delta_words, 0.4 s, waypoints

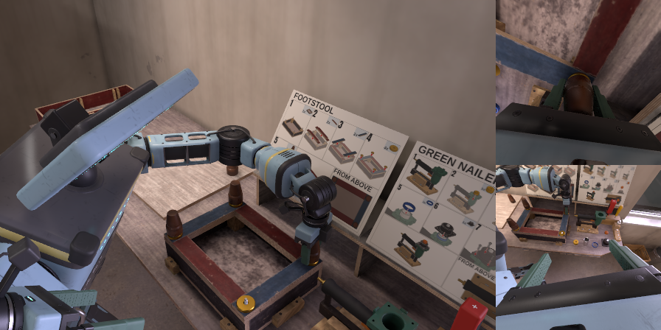R -190 459 347, 64 56 53, 75 -28 -60, 110. L 167 800 786, 0 100 0, 62 0 79, 47. Base. Camera 923, 0 54 84, 100 1 0

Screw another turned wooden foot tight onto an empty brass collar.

R left 1 tipaway 0 L up 1 ccw 1 open 15 B500500500
